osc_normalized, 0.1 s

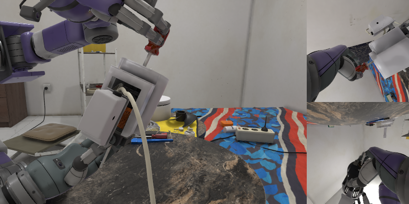R 702 108 239, 55 46 69, -41 88 -26, 75, tips 23 4 124, 21 95 126, 4 94 125, -12 93 121. L 735 163 402, 33 81 -48, -90 42 8, 19, tips 14 -30 124, 24 -64 125, 6 -64 124, -10 -43 55. Camera 960 -124 375, -60 77 -23, 79 62 2

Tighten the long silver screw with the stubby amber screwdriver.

[0.000, 0.000, 0.000, 0.000, 0.000, 0.000, -0.26, 0.000, 0.000, 0.000, 0.000, 0.000, 0.000, 0.000, 0.000, 0.000, 0.000, 0.000, 0.000, -0.002, -0.001, -0.004, -0.029, -0.045, -0.122, 0.91, 0.000, 0.000, 0.000, 0.000, 0.000, 0.000, 0.000, 0.000, 0.000, 0.000, 0.000, 0.000]
